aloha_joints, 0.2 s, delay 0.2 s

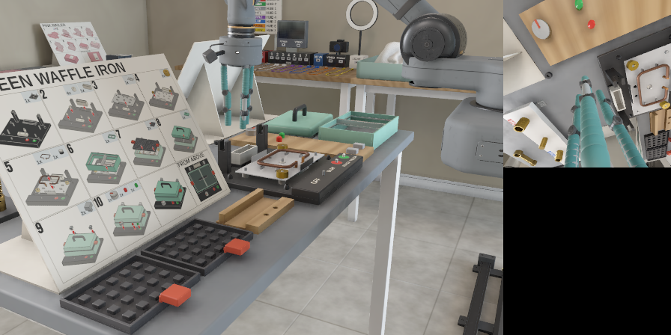R joints 6 -4 40 83 -17 64 50, 652 -26 88, 3 0 -100, -93 -36 -3, 38. Torso joints 711. Base. Camera 43 1014 355, 46 -83 -31, -88 -48 0
[0.101, -0.075, 0.707, 1.455, -0.298, 1.109, 0.879, 0.29, 0.711, 0.000, 0.000, 0.000]

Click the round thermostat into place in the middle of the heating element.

[0.137, -0.054, 1.021, 0.860, -0.404, 1.416, 0.567, 0.29, 0.711, 0.000, 0.000, 0.000]
